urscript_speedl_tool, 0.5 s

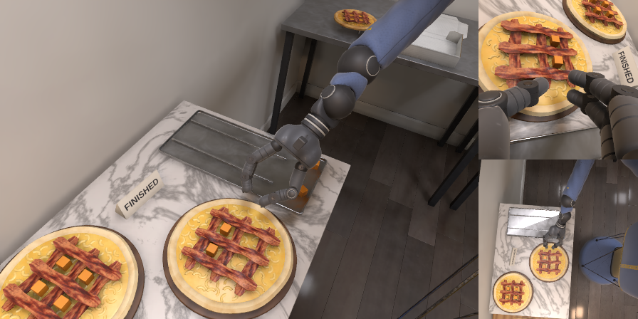R 81 603 481, -61 64 -47, -76 -29 59, 25, tips 0 -25 176, 15 23 178, -15 23 178. Base. Camera 702, 5 72 69, 100 -6 0

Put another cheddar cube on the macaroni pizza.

speedl(in_tool([-0.114, -0.021, -0.141, -0.50, -0.21, 0.45]), a=5)
rq_move(213)
set_thumb([0.000, 0.000, 0.000])
set_index([0.000, 0.000, 0.000])
set_middle([0.000, 0.000, 0.000])
set_base([0.000, 0.000, 0.000])
